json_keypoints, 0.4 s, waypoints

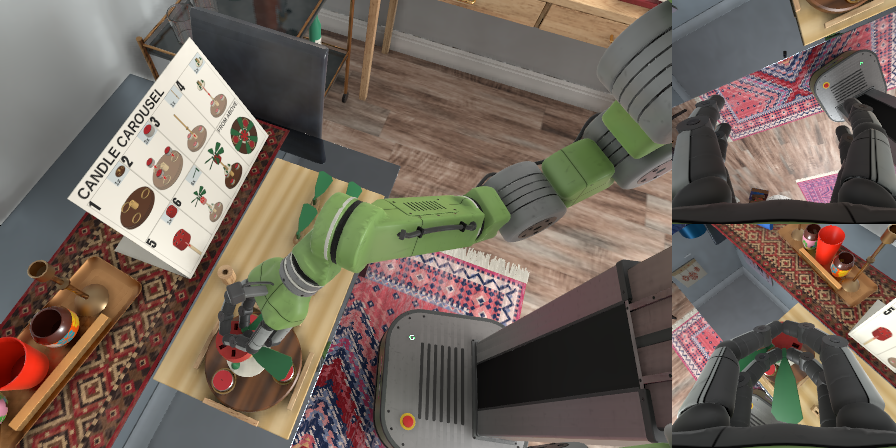R 543 72 270, 56 37 -74, 55 -84 0, 0, tips 18 -8 146, 18 5 146, -18 9 147, -18 -8 147. L 418 298 201, 3 -1 -100, -60 -80 -1, 126, tips 18 74 147, 18 -74 147, -18 -74 147, -18 74 147. Base. Camera 405 187 894, 3 -44 -90, -99 -13 4
{"right": {"points": [475.9, 27.5, 359.3, 537.6, 80.2, 270.4, 548.6, 63.5, 270.3], "thumb": [18.4, -8.1, 146.0], "index": [18.4, 4.9, 145.9], "middle": [-18.4, 8.7, 146.9], "ring": [-18.4, -8.3, 147.2]}, "left": {"points": [415.4, 299.4, 321.2, 374.6, 239.9, 200.6, 462.2, 356.8, 201.8], "thumb": [18.4, 74.0, 146.6], "index": [18.4, -74.1, 146.5], "middle": [-18.4, -74.1, 146.5], "ring": [-18.4, 74.1, 146.5]}, "base": [0.0, 0.0, 0.000]}

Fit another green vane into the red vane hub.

{"right": {"points": [464.8, 52.3, 359.1, 539.4, 84.6, 270.3, 545.2, 64.9, 270.3], "thumb": [18.4, -6.0, 145.1], "index": [18.4, 0.7, 144.3], "middle": [-18.4, 2.2, 144.5], "ring": [-18.4, -1.9, 144.7]}, "left": {"points": [415.6, 299.4, 321.2, 374.8, 239.9, 200.6, 462.4, 356.8, 201.8]}}
